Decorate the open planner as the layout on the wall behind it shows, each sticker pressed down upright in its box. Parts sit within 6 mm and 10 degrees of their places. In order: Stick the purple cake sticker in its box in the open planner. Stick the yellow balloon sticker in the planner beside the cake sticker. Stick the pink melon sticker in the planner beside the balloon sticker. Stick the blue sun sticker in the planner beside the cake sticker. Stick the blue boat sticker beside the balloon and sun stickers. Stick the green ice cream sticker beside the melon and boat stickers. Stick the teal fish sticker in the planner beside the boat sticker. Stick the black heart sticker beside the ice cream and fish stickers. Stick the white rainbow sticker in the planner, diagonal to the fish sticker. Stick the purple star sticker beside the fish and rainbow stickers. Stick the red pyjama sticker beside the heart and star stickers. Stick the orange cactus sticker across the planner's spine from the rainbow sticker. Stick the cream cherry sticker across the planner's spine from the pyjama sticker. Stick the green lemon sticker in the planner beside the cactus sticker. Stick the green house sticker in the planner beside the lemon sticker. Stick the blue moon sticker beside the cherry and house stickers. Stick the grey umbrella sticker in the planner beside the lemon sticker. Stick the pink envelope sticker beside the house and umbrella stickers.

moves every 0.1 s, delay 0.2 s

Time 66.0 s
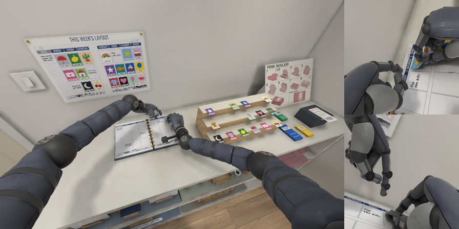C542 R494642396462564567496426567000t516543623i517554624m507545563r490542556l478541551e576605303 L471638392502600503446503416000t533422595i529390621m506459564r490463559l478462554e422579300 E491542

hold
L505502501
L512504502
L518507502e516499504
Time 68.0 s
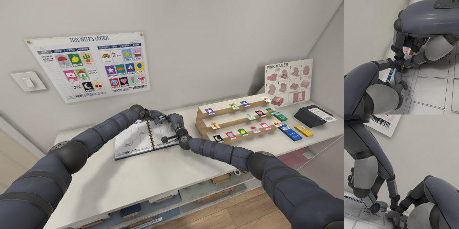C542 R494643396463564567495426567000t515543624i517554624m507545563r490542556l478541551e576605304 L479649391505600507445509417000t533422595i531381617m506459564r490463559l478462554e427585300 E491542

L494514497495499504500i494522508
hold
R500501501 Li494523508
Rt502509497i501491497r500501499 Li494525508
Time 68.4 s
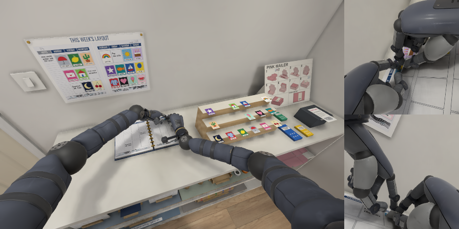C542 R494643396463564567495426567000t515543624i517554624m507545563r490542556l478541551e576605304 L479649391506600507445509417000t533422595i530381617m506459564r490463559l478462554e427586300 E491542

Li494526508
Li494527509
R499501501 Li494528508
Li494529508
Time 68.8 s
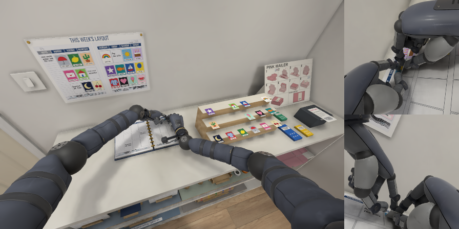C542 R494643396462563568495426567000t515543624i516554625m507545563r490543556l478541551e576606304 L479649391506600507445509417000t533422595i530382618m506459564r490463559l478462554e427586300 E491542

Li495527508
Li495528508
Ri501492497 Li495529508
Rt501504498i501496498 L492516497i495530508
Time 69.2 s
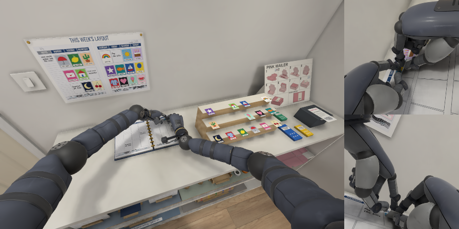C542 R494643396462563568496426567000t515543624i516554625m507545563r490543556l478541551e575606304 L479648391506600508445510417000t533422595i529384618m506459564r490463559l478462554e427586300 E491542

Rt500499500i500501500 Li495531508
Rt500498500i500503500 Li495532508
R500501502t500496500i500504501 Li494533507
Rt500496500i499505500 Li494533507
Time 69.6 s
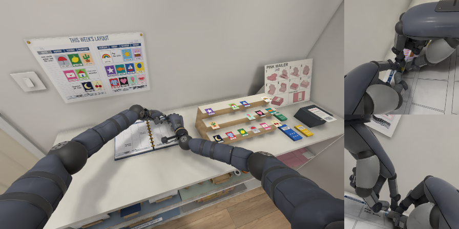C542 R494643396462563568496426567000t515542624i517554625m507545563r490543556l478541551e575606304 L479648392506600508446510417000t533422595i529385619m506459564r490463559l478462554e427586300 E491542

Rt500491500i499508500m500500502r500499502l500499501 Li494534507
Rt500489500i499507500m500499505r500499504 Li494535507
Rt500489500i499505501m500497506l501498505
R499502500t499490501m499500505r500499506 Li495535506
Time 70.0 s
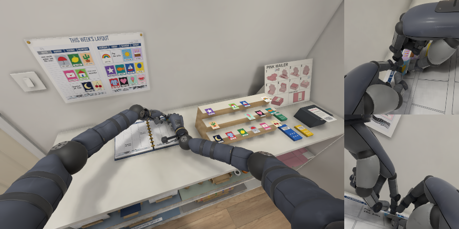C542 R494643396462563568496426567003t515535624i516561625m507545564r490542557l478541552e575606304 L479648392507599508446510417000t533422595i529386620m506459564r490463559l478462554e427586300 E491542

Rt499491501i499502501m499501504l500499503
R499502499t499491501m500501504r500501503l500500502 Li495535506
R499500498t499491502m500500502r500500502l500500502
R500499497t499491502m500500502r500500502
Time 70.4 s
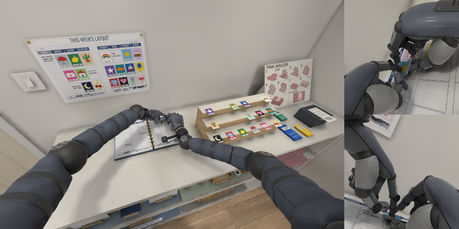C542 R494642397463563568496426567008t516531623i515566626m506544570r490541563l478539556e575605304 L479648392507599508446510417000t533422595i529388620m506459564r490463559l478462554e427586300 E491542

R500498496m500500502l500500502 Li494534506
R501499493t499493501r500499501
R502499490m500500502r500499501
R503498488t499496501l501500501
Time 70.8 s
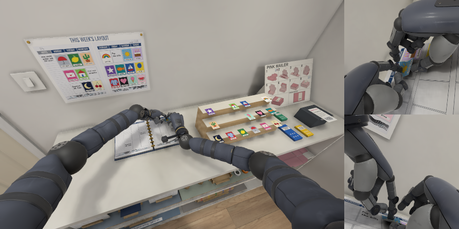C542 R495641396463563568496426567013t515527625i515566626m506544573r490541565l478539558e577605304 L479648392507599508446511417000t533422595i530389621m506459564r490463559l478462554e427586300 E491542

R503496491t500499500
R504491491499500499500t500503500 L495514498
R509484491499500498500t501506499 L501504501
R515474491499500498500e526483500 L505495502
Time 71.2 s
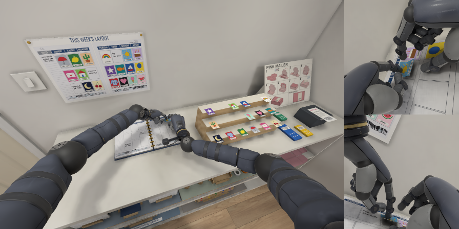C542 R496639391463564568495426567016t514523625i515566626m506544574r490540566l479539560e581605303 L479648392507599508446511417000t533422595i529390621m506459564r490463559l478462554e427586300 E491542

R524465492499500497500e533476500 L504490499i496527503
R530460492500500497500t500502500e537472498 L503492495i499513501
R534460493500500497500 L503497491i501501500
R538462494499500497500 L502504490i503482498
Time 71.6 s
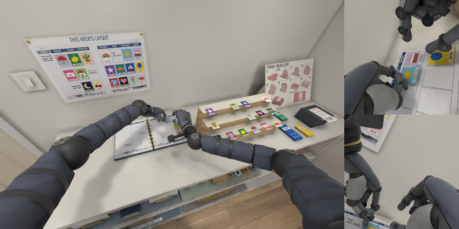C542 R505626386465566567493427568011t515528624i515566626m506544574r490540566l479539560e592599301 L481644391503600504446505416000t533423595i523418626m506459564r490463559l478462554e429582301 E491542

R541465496499499497500 L498514491i504477496
R543468497499499497500e536467483 L495516494t500499499i504480496
R545471499499500498500e533467481 L496515497i503487497
R547476500499500498500e531470477 L500508499i502491497
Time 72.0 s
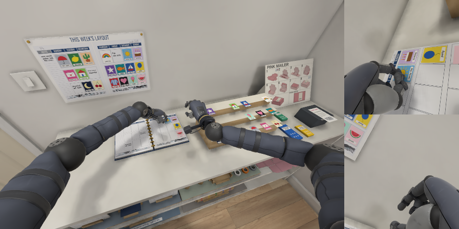C542 R522610384468568566489428568010t515529625i515566626m506544574r490540566l479539560e608586298 L482645389503600504446505416000t533423595i527400624m506459564r490463559l478462554e426583301 E491542

R550481501499500497500e529474473 L505498501i501494498
R551484501499500497500e526474472 L508491499
R552485500500500497500 L508492493
R552488499500500497500 L501500488i500502501
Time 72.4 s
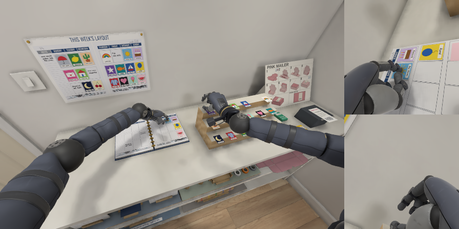C542 R542600383471570565486429569010t515529625i515566626m506544574r490540566l479539560e622573287 L482646387503600504446504416000t533422594i529388620m506459564r490463559l478462554e426584299 E491542

R552492500 L495511490i500503501
R552497501499500498500 L494515495
R554501502499500497500 L497510498
R550503502499500497500 L499505499i499504501
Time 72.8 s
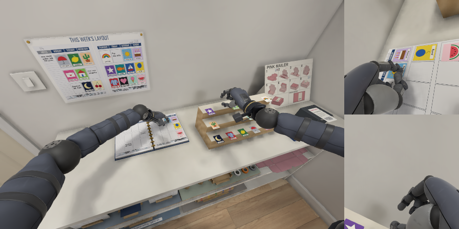C542 R565595383473571565484430570010t515529625i515566626m506544574r490540566l479539560e631564275 L483647384502600503446504416000t533422594i529387620m506459564r490463559l478462554e423584299 E491542

R540506502499500498500 L501500501
R532507503500500498500 L503496502i499505502
R529507502500500498500 L504493502
R522505501 L503492501i499504502
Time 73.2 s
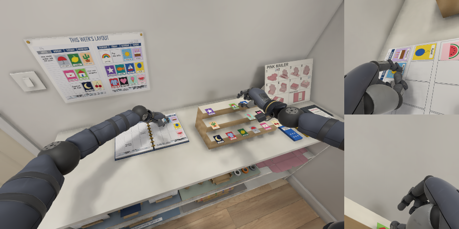C542 R585597383476573564481431570010t515529625i515566626m506544574r490540566l479539560e634560266 L483647384503600504446505416000t533422594i529388620m506459564r490463559l478462554e422585298 E491542

R515504501500500499500 L500493500i500501501
R511504501 L498495499i500499500
R510505501500500499500e499509498 L498496499
R509505501500500499500e498515496 L499496499
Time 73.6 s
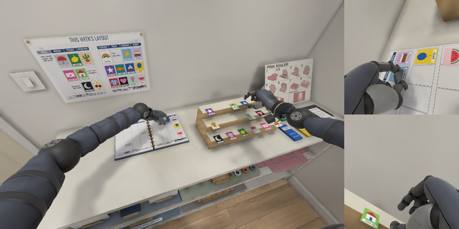C542 R594599384478573564480432570010t515529625i515566626m506544574r490540566l479539560e635561264 L483644384502600503446504416000t533422594i528391622m506459564r490463559l478462554e423583299 E491542

R511506502499502499500e499522496 L499495499
R512504504499501499500e495535494 L499495499
R514505502500499499500e492543492 L496494496e491494499
R512507502e492533495 L489491490
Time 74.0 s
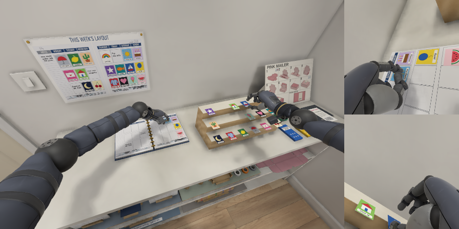C542 R598602385480574564480433572010t515529625i515566626m506544574r490540566l479539560e634567262 L483642384502600503446503416000t533422594i529390622m506459564r490463559l478462554e422582299 E491542

R509506503501499499500 L483490486
R504502502 L483494485
L488499489
L495501494
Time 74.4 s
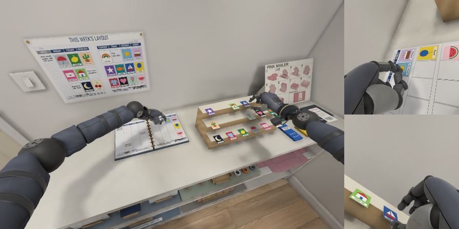C542 R603605386479574563478433571010t515529625i515566626m506544574r490540566l479539560e631581260 L478638379502600503446504416000t533422594i529390622m506459564r490463559l478462554e414580297 E491542

R500501500
hold
hold
R498508505501501500500
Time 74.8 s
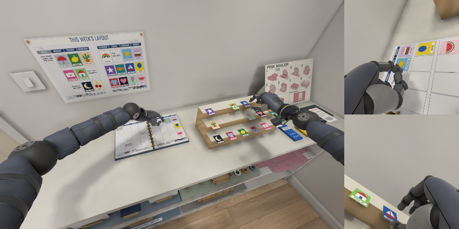C542 R603605386479574564478433571010t515529625i515566626m506544574r490540566l479539560e631582260 L476638377502600503446503416000t533422594i529390622m506459564r490463559l478462554e410580295 E491542

R497516510503502500500
R496515513504501500500
R496509513503501501500t500504500i501494500 L500500501
R497504509502500501500t500505500
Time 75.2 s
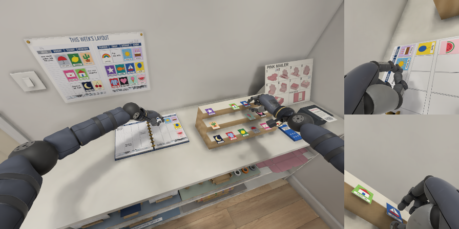C542 R602609389480573566479431569010t515529625i515566626m506544574r490540566l479539560e629586262 L476638377502600503446503416000t533422594i529390622m506459564r490463559l478462554e410580295 E491542

R498501504501500500500t500505500i501493500
R500500500t500505500i501494500
R501500498t500505500i501494500
R501500498t500505500i500496500
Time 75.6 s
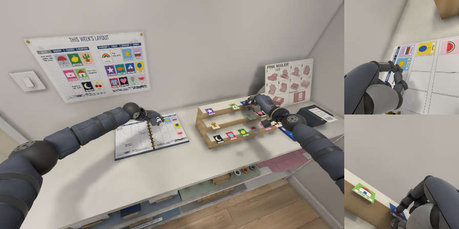C542 R601610392480571568479429568002t515534625i516559626m506544574r490540566l479539560e624593265 L476638377502600503446503416000t533422594i529390622m506459564r490463559l478462554e410580295 E491542

R501499498t500505500i500498499
R501499497t500505500
R500499497t500503498i501490497m500500499
R500498499t500505497i502488496m500500497r500500498l500500498
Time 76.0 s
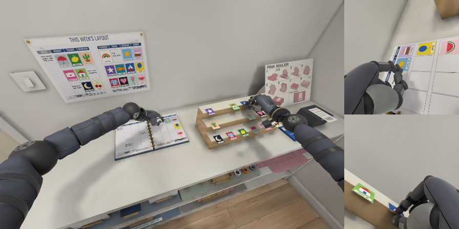C542 R601610391480571568479429568000t515540625i516556627m506544574r490540566l479539560e625593264 L476638377502600503446503416000t533422594i529390622m506459564r490463559l478462554e410580295 E491542

R500497500t500505497i502487496r500500497
R500497499t501509497i502489496m500500497l501500497
Rt501510497i502489497m500500497r500500497
Rt501511496i502489496m500500497r500500497l501500497
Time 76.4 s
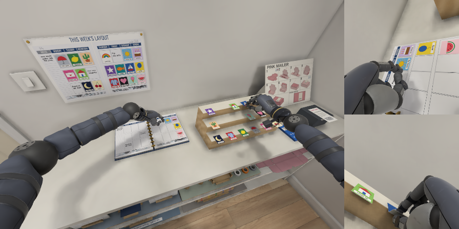C542 R601609391480571568479429568000t515540624i517552625m506544572r490540564l479539558e625592264 L476638377502600503446503416000t533422594i529390622m506459564r490463559l478462554e410580295 E491542

Rm500500497r500500497
R500499500t501511496m500500497r500500497l500500498
R500495499t501513495i501492497m500500497r500500497l500500498
R500490499t501512496m500500497l500500498
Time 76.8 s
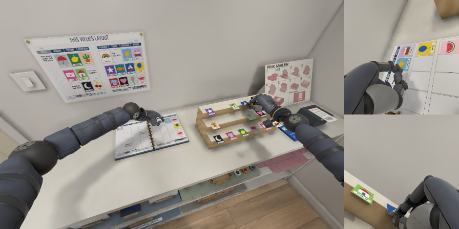C542 R601609391480571568479429568000t515539624i517549625m506544568r491540561l479539555e626592264 L476638377502600503446503416000t533422594i529390622m506459564r490463559l478462554e410580295 E491542

R500483498m500500497r499501498l500501498
R499477497
R493478498
R485483499500500501500t502512496m500501499r500501499l500501499
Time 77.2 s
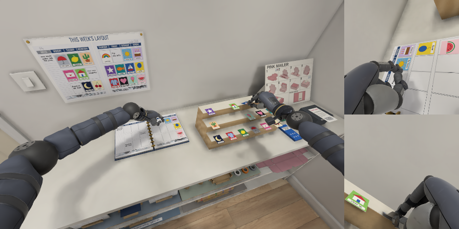C542 R602604390480571568479429568000t515539624i517549625m506544564r490540558l479540552e628587263 L476638377502600503446503416000t533422594i529390622m506459564r490463559l478462554e410580295 E491542

R482488500501500501500
R485493499
R488497499500501501500r500502499l500501499
R489499499
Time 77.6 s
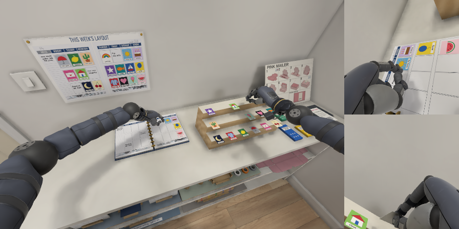C542 R596597390479570568480429567000t515539624i517549625m506545563r490541557l478541551e633571265 L476638377502600503446503416000t533422594i529390622m506459564r490463559l478462554e410580295 E491542

R488499499
R487499499500500500500
R487497500
R486498500500501500500
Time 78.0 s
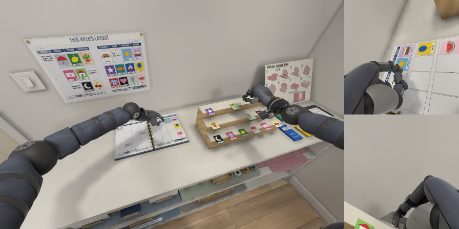C542 R591596389479570568481428567000t515539624i517549625m506545563r490543556l478542550e633564268 L476638377502600503446503416000t533422594i529390622m506459564r490463559l478462554e410580295 E491542

R473498501500501501500
R457498501
R446500500501501501500
R444503499501502501500
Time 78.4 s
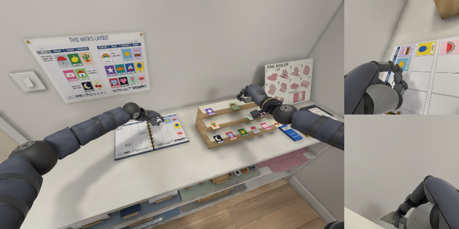C542 R581595390479569569483428567000t515539624i517549625m506545563r490543556l478542550e632563270 L476638377502600503446503416000t533422594i529390622m506459564r490463559l478462554e410580295 E491542

R445507499500501502500t502513496i501494498
R446509499500501502500
R447512498501501501500e479518528
R447514498501501501500e475519529
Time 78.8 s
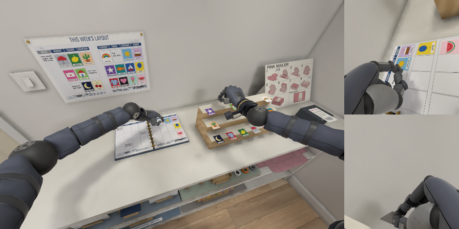C542 R558597389479569570486427567000t515540624i517550625m506545563r490543556l478542550e627568280 L476638377502600503446503416000t533422594i529390622m506459564r490463559l478462554e410580295 E491542

R448517497501501502500e472521528
R449521496e469526525
R451523496501501501500e467528522
R453526495501502502500e465529519
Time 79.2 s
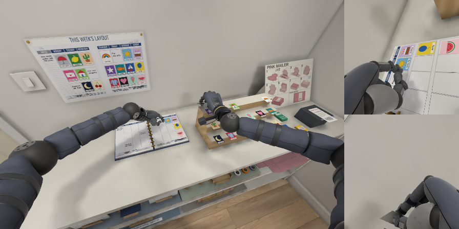C542 R538603389479568571488426567000t515540624i517550625m506545563r490543556l478542550e617577292 L476638377502600503446503416000t533422594i529390622m506459564r490463559l478462554e410580295 E491542

R455530495e464529515
R456533494501501501500e463529511
R459536493501501502500e463529507
R463539493501501502500e464529503
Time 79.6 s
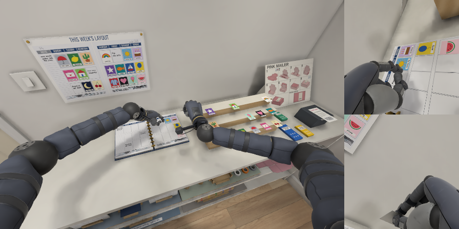C542 R515616387479566572491426566000t515540624i517550625m506545563r490543556l478542550e602589301 L476638377502600503446503416000t533422594i529390622m506459564r490463559l478462554e410580295 E491542

R471537494500501502500e469525499
R480534495500501501500e476520497
R490527497501501501500e484514496
R497519498
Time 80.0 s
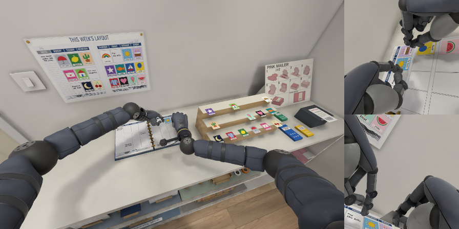C542 R500632384478565573494425566000t515540624i517550625m506545563r490543556l478542550e587601302 L476639377502600503446503416000t533422594i529390622m506459564r490463559l478462554e410580295 E491542

R501513498t503512495
R501511497
R501509496
R501507497
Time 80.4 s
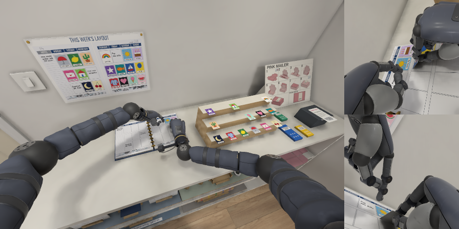C542 R499640383478564573495424565000t516540624i517550625m506545563r490543556l478542550e582606301 L476639377502600503446503416000t533422594i529390622m506459564r490463559l478462554e410580295 E491542

R501504499
R500502499
hold
hold
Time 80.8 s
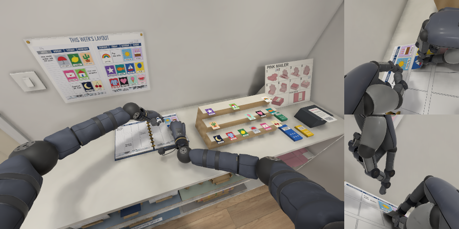C542 R499643382478564573495424565000t516540624i517550625m506545563r490543556l478542550e582607300 L476639377502600503446503416000t533422594i529390622m506459564r490463559l478462554e410580295 E491542

R500499501 L507502500
L514504501500501500500
R501500501 L519507501
L519509500
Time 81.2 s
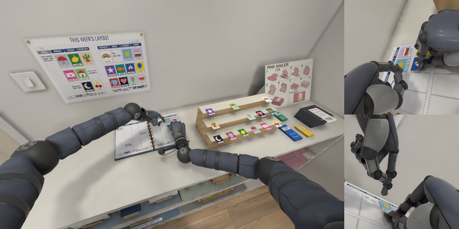C542 R499643382478564573495424565000t516540624i517550625m506545563r490543556l478542550e582607300 L478639377502600503446503416000t533422594i529390622m506459564r490463559l478462554e411580296 E491542

L516511500
L511512500
L504514498
L497515496
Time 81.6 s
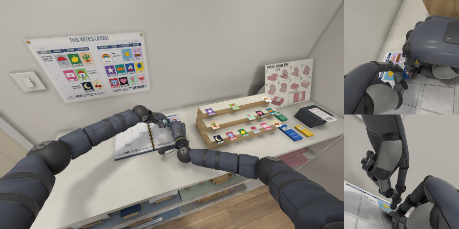C542 R499643382478564573495424565000t516540624i517550625m506545563r490543556l478542550e582607300 L485643378502600503445503416000t533422594i529390622m506459564r490463559l478462554e417583297 E491542

L492516495
Rt503514495 L489518493
L491517495
L494514498i497509504
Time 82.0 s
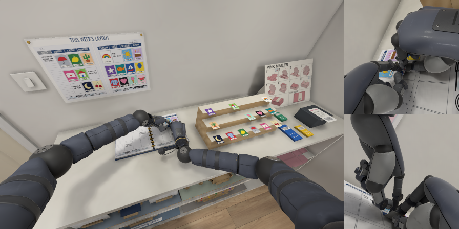C542 R499643383478564573495424565000t516540624i517550625m506545563r490543556l478542550e582607300 L484648377504600505445506417000t533422594i531384619m506459564r490463559l478462554e417586297 E491542

Li496512505
Rt503512495 Li496514506
Rt502509497i501494498
Rt500503499i500498499 Li495515506
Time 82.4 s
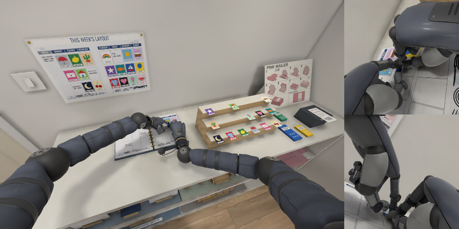C542 R499643383478564573495424565000t516540624i517551625m506545563r490543556l478542550e582607300 L484649377505600506445508417000t533422594i532382617m506459564r490463559l478462554e415587295 E491542

Rt500499500i500501500 Li495516506
Rt500498500i500503501 Li494517507
Rt500498499i499505501 Li494518507
R500501502t500497499i499506501 Li494519507
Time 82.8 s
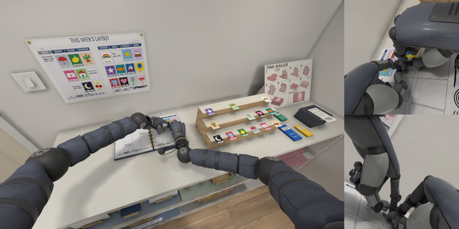C542 R499643382478564574495424565000t516538624i517550625m506545563r490543556l478542550e582607300 L484649377506600507445509417000t533422594i531383618m506459564r490463559l478462554e415587295 E491542

Rt499488500i498517501m500499505r500498504l500498504 Li494519507
Rt499487500m500499506r500499504l500499503 Li494518506
Rt498487500m500500506r500498507l501498506 Li494518506
Rt498487501i500504498m500500504l501499502 Li494519506
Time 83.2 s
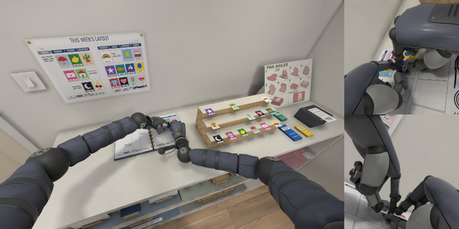C542 R499642383478564574495424565004t517533623i516559627m506544566r490542558l478541552e581607300 L484648377506600507444509417000t533422594i530385619m506459564r490463559l478462554e415587295 E491542

Rt498487502i500498499m500501503r500500504l500500502 Li494520506
Rt497487502m500500502r500500502l500500502e500509492 Li494521506
R499504499t498487502m500500502r500500502e499518483 Li495522506
Rt497487502e496523478
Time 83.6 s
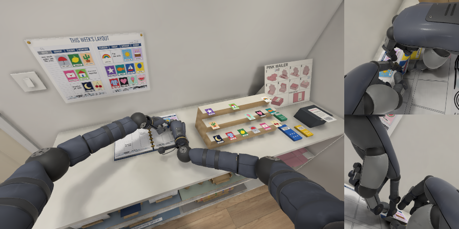C542 R499642383478564574496424564011t516529623i515566626m507545571r490541564l478540556e581607301 L484648377506600507444509417000t533422594i529385619m506459564r490463559l478462554e415587295 E491542

Rm500500502r500500501l500500502e494523476 Li495522506
Rt498486502e492523475 Li495523506
Re490522475
Rm500499501e487521475 Li495524506
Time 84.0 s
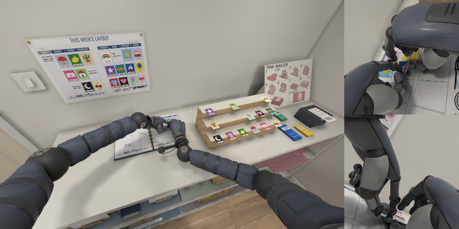C542 R499641383478564574496424565012t515528624i515565626m507544573r490541566l478539559e580615293 L484648377506600507444509417000t533422594i529386620m506459564r490463559l478462554e415587295 E491542

Rt498485502e485520474
Re483519474 Li495525507
Re481518474
Rt498484501e478517475 Li495526507
